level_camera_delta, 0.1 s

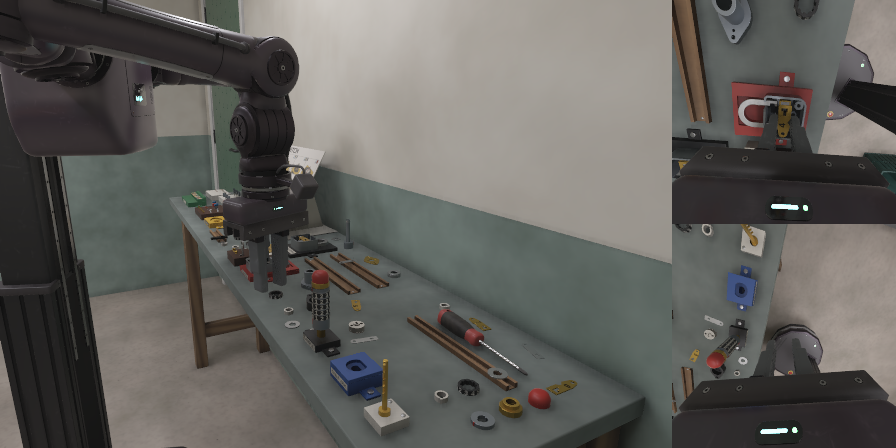R -95 240 607, 0 100 0, -69 0 -72, 23. L -190 359 1080, 2 100 -5, -89 0 -45, 18. Base. Camera 411, 0 26 97, 100 1 0

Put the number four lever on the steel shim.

R500500500 L500503500501501499495 B500500500
